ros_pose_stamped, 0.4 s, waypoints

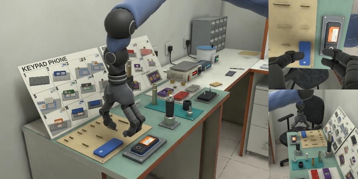R 658 -27 68, -1 -1 -100, -98 20 1, 47, tips 0 -35 159, 15 34 160, -15 34 160. Camera 268 654 508, 41 -84 -35, -90 -43 -3
pose: {position: {x: 0.6581, y: -0.0270, z: 0.0679}, orientation: {x: 0.631, y: -0.776, z: 0.001, w: 0.007}}
gripper: {position: 0.0465}
thumb: {thumb_x: 0.0000, thumb_y: -0.0352, thumb_z: 0.1588}
index: {index_x: 0.0152, index_y: 0.0338, index_z: 0.1604}
middle: {middle_x: -0.0152, middle_y: 0.0338, middle_z: 0.1601}

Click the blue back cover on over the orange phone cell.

pose: {position: {x: 0.6974, y: -0.0058, z: 0.0408}, orientation: {x: 0.629, y: -0.777, z: 0.000, w: 0.006}}
gripper: {position: 0.0464}
thumb: {thumb_x: 0.0000, thumb_y: -0.0351, thumb_z: 0.1589}
index: {index_x: 0.0152, index_y: 0.0339, index_z: 0.1603}
middle: {middle_x: -0.0152, middle_y: 0.0339, middle_z: 0.1601}
